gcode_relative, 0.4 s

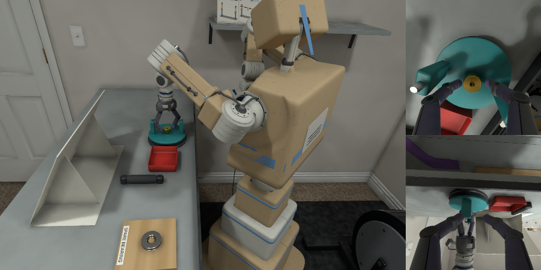R 331 33 122, 55 53 -65, -69 72 0, 35, tips 0 -26 146, 0 26 147. L 463 127 60, 0 0 -100, -33 -94 0, 43, tips 0 30 146, 0 -29 147. Base. Camera -271 779 653, 53 -66 -54, -76 -65 4

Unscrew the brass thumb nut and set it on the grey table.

T1 G91 G1 X0.0 Y0.0 Z0.0 A0.0 B0.0 C0.0 S35.6
T2 G91 G1 X-0.9 Y0.5 Z0.6 A-0.2 B-0.3 C-32.5 S28.8
T2 M100 (thumb) 0.0 -7.6 -0.4
T2 M100 (index) 0.0 5.7 -1.3
